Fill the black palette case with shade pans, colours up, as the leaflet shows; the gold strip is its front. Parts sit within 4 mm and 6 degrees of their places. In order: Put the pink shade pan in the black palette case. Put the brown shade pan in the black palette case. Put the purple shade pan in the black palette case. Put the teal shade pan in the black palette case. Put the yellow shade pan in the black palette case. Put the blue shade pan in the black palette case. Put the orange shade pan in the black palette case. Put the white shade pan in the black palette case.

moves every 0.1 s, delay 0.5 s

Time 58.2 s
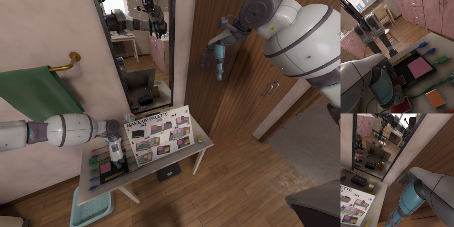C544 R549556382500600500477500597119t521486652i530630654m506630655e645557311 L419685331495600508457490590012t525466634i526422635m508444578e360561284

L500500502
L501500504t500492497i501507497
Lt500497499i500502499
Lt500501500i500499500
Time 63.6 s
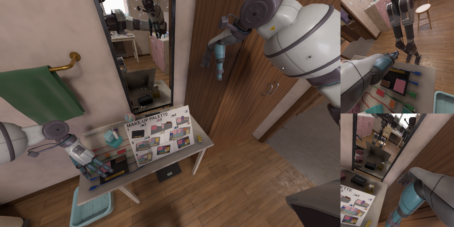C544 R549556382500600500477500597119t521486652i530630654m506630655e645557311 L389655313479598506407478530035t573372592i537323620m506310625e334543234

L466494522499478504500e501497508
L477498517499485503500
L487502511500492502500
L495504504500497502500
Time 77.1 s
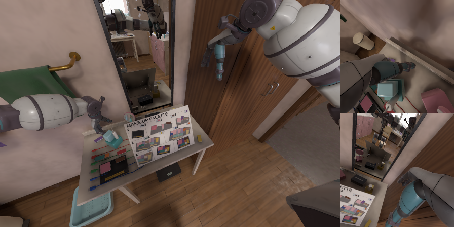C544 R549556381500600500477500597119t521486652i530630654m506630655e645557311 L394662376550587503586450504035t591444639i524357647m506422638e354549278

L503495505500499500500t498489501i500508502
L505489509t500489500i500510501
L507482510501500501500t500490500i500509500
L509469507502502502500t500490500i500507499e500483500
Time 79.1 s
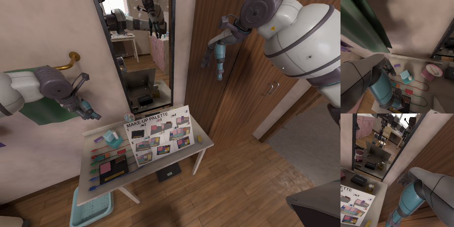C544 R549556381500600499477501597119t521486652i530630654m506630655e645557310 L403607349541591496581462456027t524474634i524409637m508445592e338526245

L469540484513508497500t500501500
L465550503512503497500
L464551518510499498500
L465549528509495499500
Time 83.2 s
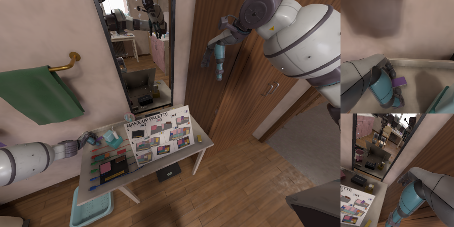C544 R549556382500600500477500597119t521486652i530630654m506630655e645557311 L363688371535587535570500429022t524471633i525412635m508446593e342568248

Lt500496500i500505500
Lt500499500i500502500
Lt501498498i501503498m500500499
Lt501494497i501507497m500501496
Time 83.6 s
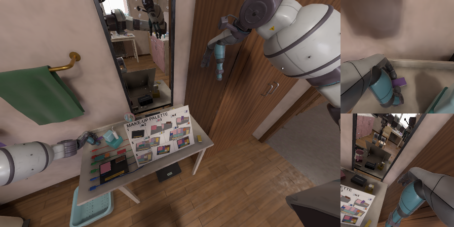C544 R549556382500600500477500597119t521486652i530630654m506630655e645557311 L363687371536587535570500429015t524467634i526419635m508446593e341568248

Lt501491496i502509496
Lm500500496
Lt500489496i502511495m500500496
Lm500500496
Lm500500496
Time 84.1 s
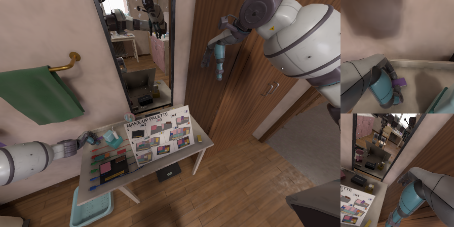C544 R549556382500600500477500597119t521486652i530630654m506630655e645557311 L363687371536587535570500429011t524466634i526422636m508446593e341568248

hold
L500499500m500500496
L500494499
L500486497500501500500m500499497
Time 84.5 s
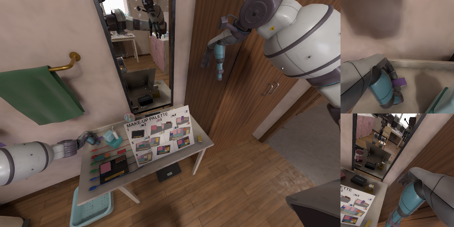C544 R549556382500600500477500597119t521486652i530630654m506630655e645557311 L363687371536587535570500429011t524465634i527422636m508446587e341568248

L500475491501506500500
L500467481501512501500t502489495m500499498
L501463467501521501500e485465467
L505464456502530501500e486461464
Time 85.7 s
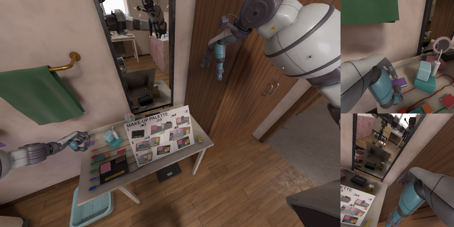C544 R549556381500600500477500597119t521486652i530630654m506630655e645557311 L367665348547587516522506403011t524466634i527422636m508445579e334547229

L551517485501539497500
L553522490501537497500
L547525495500531498500
L537525498500523498500
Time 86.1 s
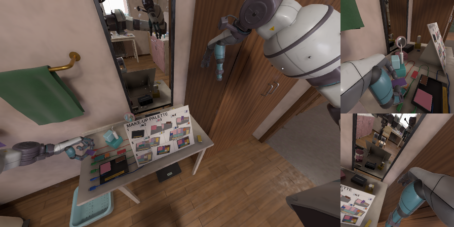C544 R549556381500600499477501597119t521486652i530630654m506630655e645557311 L380663332549587492467510406011t525466634i527422636m508445579e333549227

L523521499500514499500
L511516499500507499500
L504509499
hold
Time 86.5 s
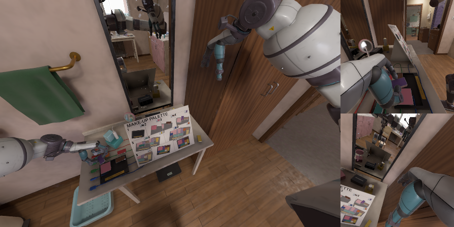C544 R549556382500600500477500597119t521486652i530630654m506630655e645557311 L399670325541586470423514437011t525466634i527422636m508445579e338556245

hold
hold
hold
L499502501499501501500
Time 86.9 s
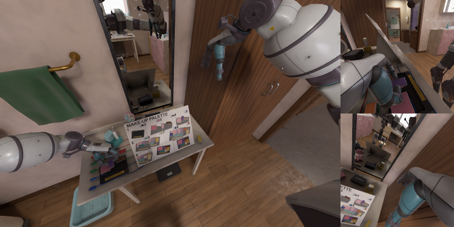C544 R549556382500600500477500597119t521486652i530630654m506630655e645557311 L410678324534586461411516457011t525466634i527422636m508445579e344563258

L498504502
L499505503499500501500
L499506502499500501500
L499506501
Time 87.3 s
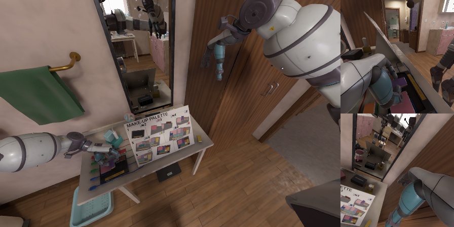C544 R549556382500600500477500597119t521486652i530630654m506630655e645557311 L410679324534586461411516457011t525466634i527422636m508445579e345563259

L499506500
L498503499
L497501499
L497501499
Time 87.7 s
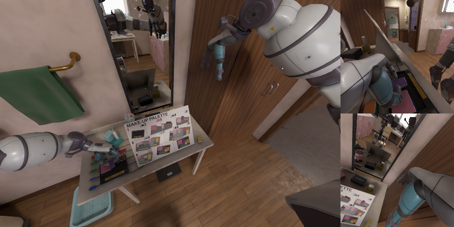C544 R549556382500600500477500597119t521486652i530630654m506630655e645557311 L410681325533585460411515457011t525466634i527422636m508445579e346564261

L499503499
L500503500
hold
hold
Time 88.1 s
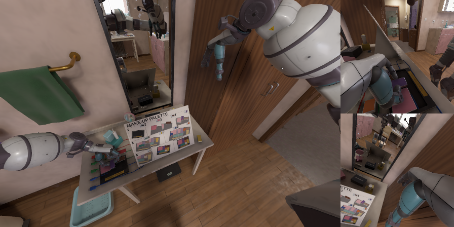C544 R549556382500600500477500597119t521486652i530630654m506630655e645557311 L409683325533585459411514458011t525466634i527422636m508445579e347565262

hold
L501501501497500507500
L503502501494500512500t500492497i501508496m500499500
L503500502496500509500t500497499i500503499m500499500
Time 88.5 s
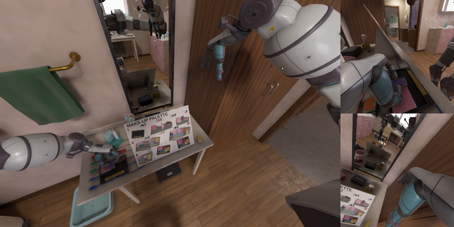C544 R549556382500600500477500597119t521486652i530630654m506630655e645557311 L409683325532585459410514458011t525465634i527422636m508445579e346566262

Lt500501500i500499500m500501500
L500500500500500501500m500501500
Lt500501500i500498500
Lt500503500i499495500m500500504
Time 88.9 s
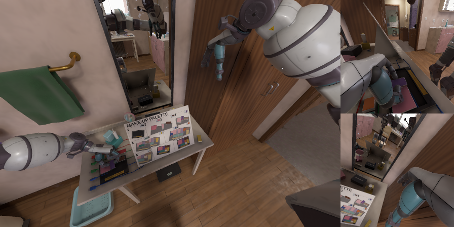C544 R549556382500600500477500597119t521486652i530630654m506630655e645557311 L409684325529586458410510457011t525465634i527422636m508445579e347565263

Lt500502500m500500507
Lt500500499m500501510
Li500499499m500500508
Lm500500506
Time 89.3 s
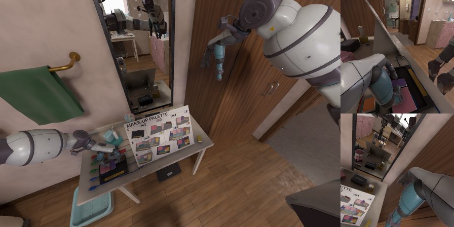C544 R549556382500600500477500597119t521486652i530630654m506630655e645557311 L409684325522586455410501457012t525466634i526422636m508445579e348561266

hold
Lm500500502
hold
hold
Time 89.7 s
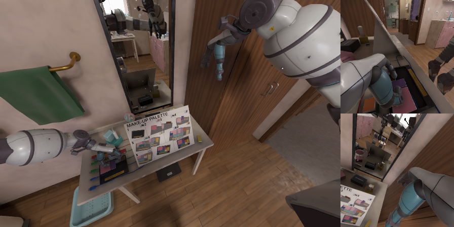C544 R549556382500600500477500597119t521486652i530630654m506630655e645557311 L409684325522586455410501457016t525468634i525417636m508446586e348561266

L500493500t500504500i500496500
L498486500500498500500t499506501i499494500
L493477501500493500500e486493476
L487474501500487500500t500503500e481494464
L479480501500478500500e480492458
L473488503500471500500
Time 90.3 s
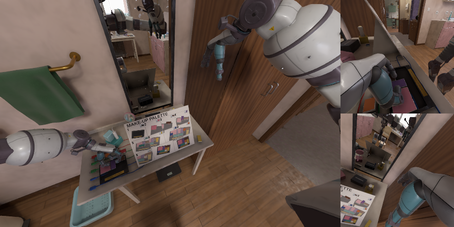C544 R549556382500600500477500597119t521486652i530630654m506630655e645557311 L409684325522586455410501457016t525467633i526417635m508446592e348561266

L471496502500469500500
L472500501500468500500
L472501501500468500500
L471501501500467500500
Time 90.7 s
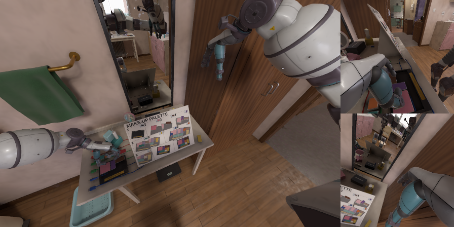C544 R549556381500600499477501597119t521486652i530630654m506630655e645557310 L407676325526586457414501448024t524473634i525411635m508446592e343558257

L471500501501467501500
L472500501501467501500
L473502501500468501500
L475504502500469501500
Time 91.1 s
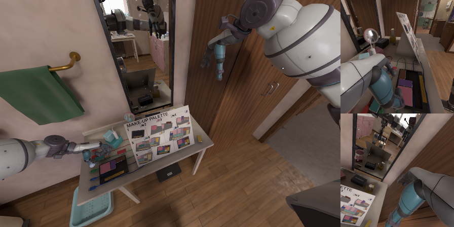C544 R549556381500600500477500597119t521486652i530630654m506630655e645557311 L396672327542586472444500417025t524474633i525411635m508446592e337555239

L481508503500473501500
L486513501500479501500
L493515501500487501500
L498513500
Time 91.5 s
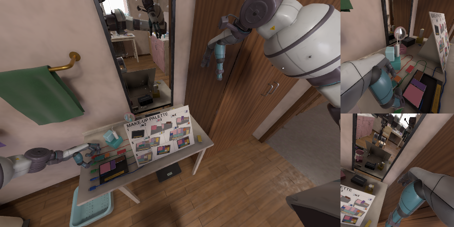C544 R549556381500600500477500597119t521486652i530630654m506630655e645557311 L384672329550587494488500401025t524474633i525411635m508446592e333552223

L501508500500498500500
hold
hold
L500500500
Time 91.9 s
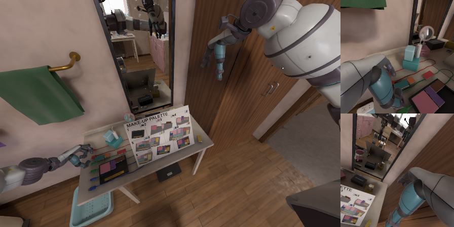C544 R549556381500600500477500597119t521486652i530630654m506630655e645557311 L376674330548587513526500403025t524474633i525411635m508446592e332551218

L501501501
L502505504
L505510506
L507514509
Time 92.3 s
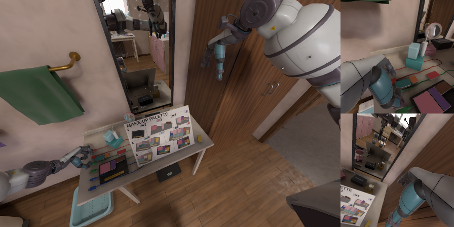C544 R549556381500600500477500597119t521486652i530630654m506630655e645557311 L375678330548587515531499405025t524474633i525411635m508446592e333553218

L509517509
L509516507501499501500
L507514504
L506510503
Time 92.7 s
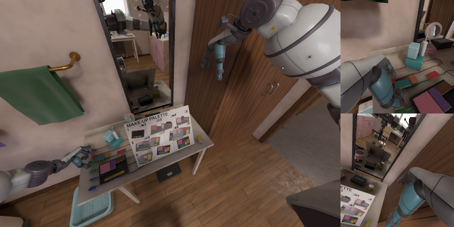C544 R549556381500600500477500597119t521486652i530630654m506630655e645557311 L376679331548587515531499405025t524474633i525411635m508446592e333554219

L504507502
L502504501500500500500
hold
hold
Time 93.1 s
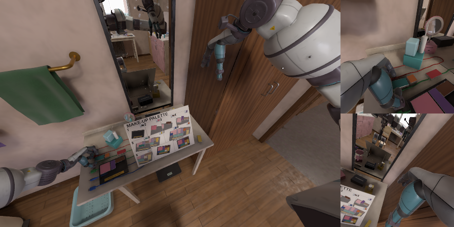C544 R549556381500600500477500597119t521486652i530630654m506630655e645557310 L379686335547587516532500405025t524474633i525411635m508446592e334560224

L500501500t498499501
L500500500t498500501i500502500
L500497500t499499500i500501500
L500494500t500496499i501504499m500500498
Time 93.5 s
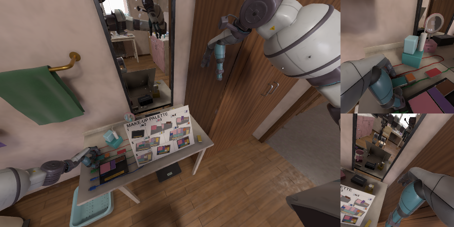C544 R549556381500600500477500597119t521486652i530630654m506630655e645557311 L381688336547587516532500405025t525474633i525411635m508446592e335563226

L500495501t500492498i501507498m500501496
L500498500t500490498i501509497
Lm500500496
Lt500504501i500498502m500499504
Lt500505501i500498502
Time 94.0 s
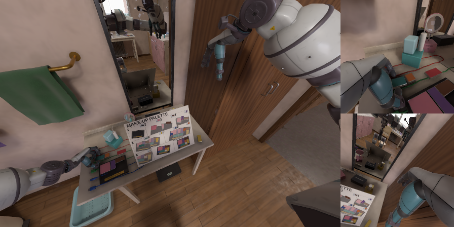C544 R549556381500600500477500597119t521486652i530630654m506630655e645557311 L381688335547587516532500405024t524474633i525412635m508446592e335562225

Lt500499500i500503501m500500501
Li500505499m500500496
Lt500495499i500506499
Lt500500501i500499501m500500503
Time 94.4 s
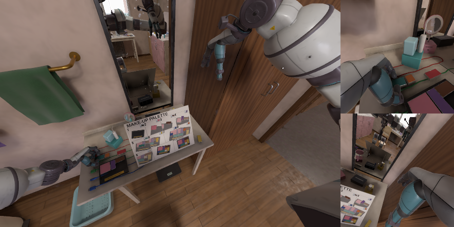C544 R549556381500600500477500597119t521486652i530630654m506630655e645557311 L381687335547587516532500405011t524465632i526420632m508447588e335561225

Lt500496499i500503499m500500502
Lt501493498i501506498m500500498
Lt501491497i502508497
Lt501490497i502509497m500500496
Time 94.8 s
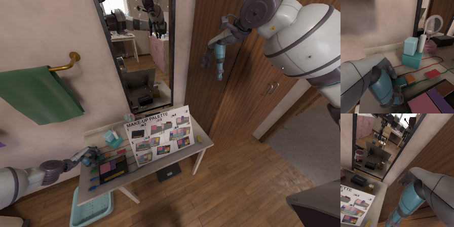C544 R549556381500600500477500597119t521486652i530630654m506630655e645557311 L381687335547587516532500405012t524466632i526421634m508446590e335561225

Li501510496m500500496
Lm500500496
Lm500500496
L500500500
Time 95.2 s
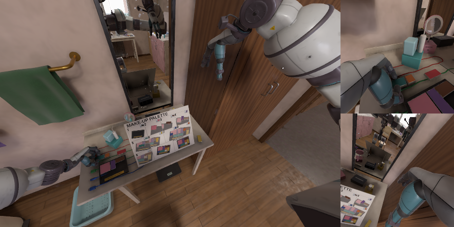C544 R549556381500600500477500597119t521486652i530630654m506630655e645557311 L381686335547587516532500405011t524465633i526421635m509446590e335561225

L501496500m500500497
L503491500
L505483500501499499500m500499498
L509478498501497499500
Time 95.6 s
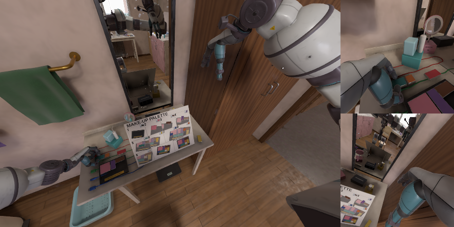C544 R549556381500600500477500597119t521486652i530630654m506630655e645557311 L381686335547587516532500405011t525465633i526421635m509446584e334561225

L519473494503495500500e497489486
L531472489504493500500e497494480
L537479477502494500500e498498480
L540487469500496499500e499501481
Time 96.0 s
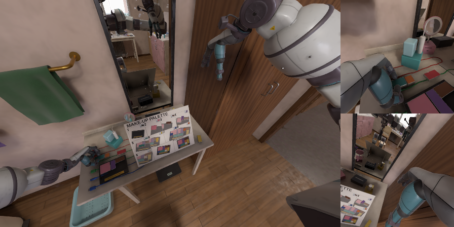C544 R549556381500600500477500597119t521486652i530630654m506630655e645557311 L381685335547587516532500405011t525465634i526421635m509446580e334560225

L538497464499498500500e499504482
L536505464498500500500
L528514469498500500500
L519518478498500500500
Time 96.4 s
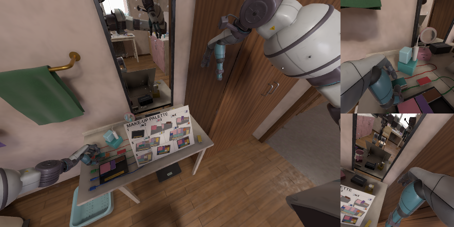C544 R549556381500600500477500597119t521486652i530630654m506630655e645557311 L389674333546586523538504408011t525465634i526422635m509445579e333555220

L510519486498500500500
L504515493498500500500
L502507497
L501502499
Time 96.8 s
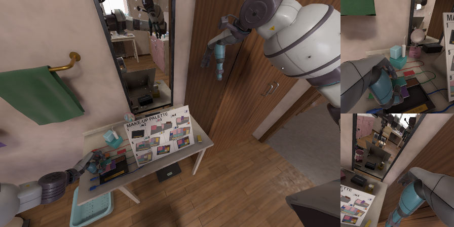C544 R549556382500600500477500597119t521486652i530630654m506630655e645557311 L405672319545586523542503409011t525465634i526422635m509445579e333557213

hold
hold
hold
L500502499500502500500
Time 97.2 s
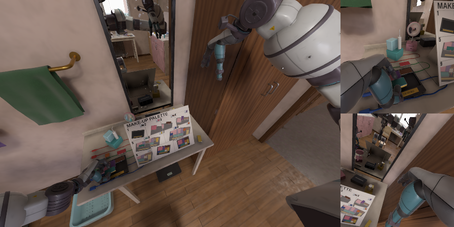C544 R549556381500600500477500597119t521486652i530630654m506630655e645557311 L410679312544587522543501410011t525465634i526422635m509445579e333561214

L499504499500505501500
L498506499500505501500
L499506499
L500506499
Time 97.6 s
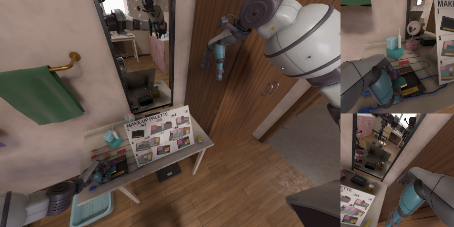C544 R549556381500600500477500597119t521486652i530630654m506630655e645557311 L410680312545587521542500409011t525465634i526422635m509445579e333561215

L500504501
L498502503
L498501504
L498502503
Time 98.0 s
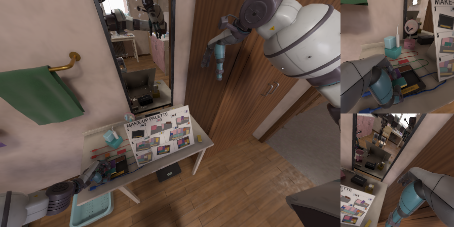C544 R549556381500600500477500597119t521486652i530630654m506630655e645557311 L410681312545587519538501407011t525465634i526422635m509445579e334561215

L499504502
L499504501t500489495i501509497m500499499
hold
hold
